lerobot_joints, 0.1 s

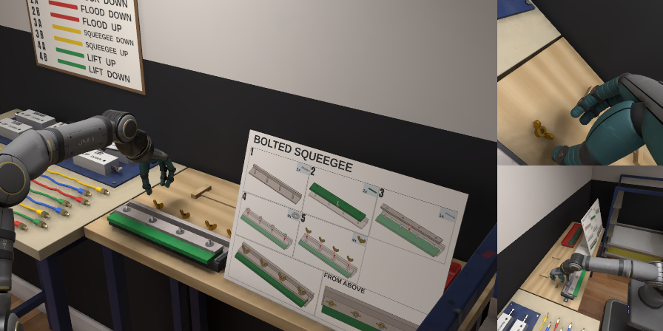R joints -48 38 -46 71 23 45 6, 614 171 66, -1 0 -100, 100 0 -1, 36, tips 13 15 105, 18 63 106, 4 65 105. Torso joints 442. Base. Camera -307 -802 784, 71 54 -45, 60 -80 -2
{"j1.pos": -47.7, "j2.pos": 38.4, "j3.pos": -45.5, "j4.pos": 70.8, "j5.pos": 22.6, "j6.pos": 44.8, "j7.pos": 6.5, "grip.pos": 44, "thumb_x.pos": 12.8, "thumb_y.pos": 15.3, "thumb_z.pos": 104.6, "index_x.pos": 17.7, "index_y.pos": 62.8, "index_z.pos": 105.6, "middle_x.pos": 3.8, "middle_y.pos": 64.6, "middle_z.pos": 105.4, "t1.pos": 441.7, "forward.pos": 0.0, "left.pos": 0.0, "turn_left.pos": 0.0}

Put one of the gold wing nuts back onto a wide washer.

{"j1.pos": -47.4, "j2.pos": 39.9, "j3.pos": -44.3, "j4.pos": 72.8, "j5.pos": 23.4, "j6.pos": 40.9, "j7.pos": 6.4, "grip.pos": 34, "thumb_x.pos": 12.8, "thumb_y.pos": 18.3, "thumb_z.pos": 104.6, "index_x.pos": 17.7, "index_y.pos": 57.8, "index_z.pos": 105.6, "middle_x.pos": 3.8, "middle_y.pos": 59.6, "middle_z.pos": 105.4, "t1.pos": 441.8, "forward.pos": -0.2, "left.pos": 0.1, "turn_left.pos": 0.0}
